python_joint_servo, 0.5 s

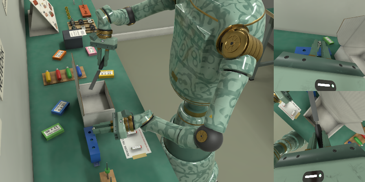R joints 49 36 -44 115 105 -122 -139, 441 -143 241, 17 27 -95, 86 -52 0, 18. L joints 35 33 -79 93 -38 -61 -56, 529 122 111, 97 -19 -15, -19 -98 0, 13. Torso joints 430. Base. Camera 616 898 984, -24 -72 -65, -96 29 3
right.servo_j([0.855, 0.630, -0.763, 2.014, 1.824, -2.122, -2.426])
right.gripper.move(0.018)
left.servo_j([0.613, 0.584, -1.380, 1.621, -0.657, -1.058, -0.983])
left.gripper.move(0.013)
torso.move(0.430)
base.move(0.000, 0.000, 0.000)

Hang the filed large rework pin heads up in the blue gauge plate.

right.gripper.move(0.000)
left.servo_j([0.617, 0.582, -1.381, 1.593, -0.674, -1.039, -0.962])
left.gripper.move(0.000)
